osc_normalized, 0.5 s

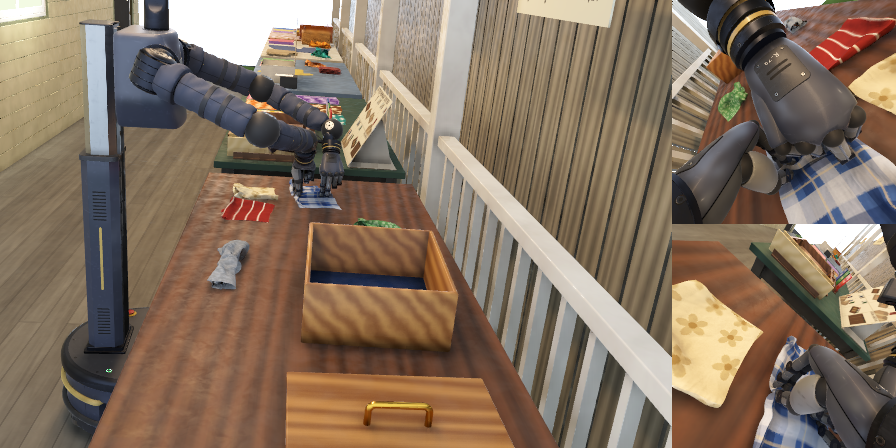R 492 43 16, 3 -1 -100, 3 100 -1, 0, tips 14 38 125, 23 50 125, 6 50 126, -9 40 58, -21 40 53. L 579 36 15, -2 0 -100, 3 100 0, 0, tips 11 -35 125, 23 -46 124, 6 -51 125, -10 -41 56, -22 -41 51. Base. Camera 325 -2143 686, 13 93 -33, 99 -11 8

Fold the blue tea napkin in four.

[0.000, 0.000, 0.000, 0.000, 0.000, 0.000, 1.00, 0.000, 0.000, 0.000, 0.000, 0.000, 0.000, 0.000, 0.000, 0.000, -0.006, 0.009, -0.009, -0.001, 0.004, -0.007, 0.004, -0.002, -0.004, 0.000, 0.000, 0.000, 1.00, 0.000, 0.000, 0.000, -0.001, 0.008, 0.003, -0.003, 0.006, 0.002, -0.006, -0.007, -0.001, 0.000, 0.000, 0.000, 0.000, 0.000, 0.000]
